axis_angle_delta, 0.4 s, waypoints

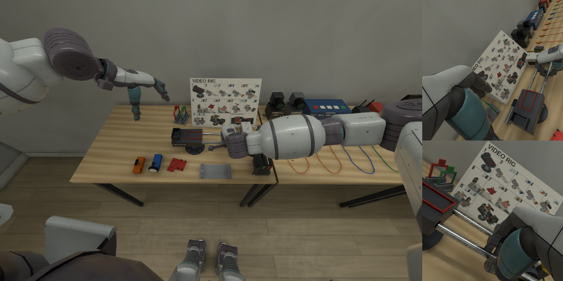R 550 -4 94, 18 2 -98, 97 13 18, 8, tips 21 41 153, 34 69 154, 10 70 154. L 498 303 348, 2 0 -100, -87 50 -2, 119, tips 21 14 152, 30 -130 154, 6 -130 154. Base. Head 8 54. Camera 101 10 718, 58 8 -81, 14 -99 0

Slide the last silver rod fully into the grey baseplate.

right position: -0.1 0.7 0.0; rotation: -0.46 0.57 -0.68 0.4; gripper: 0.0; thumb: 0.5 2.9 -1.1; index: -0.3 -1.4 -0.6; middle: -0.2 -1.3 -0.7
left position: 0.0 0.1 0.0
base: 0.0 0.0 0.0
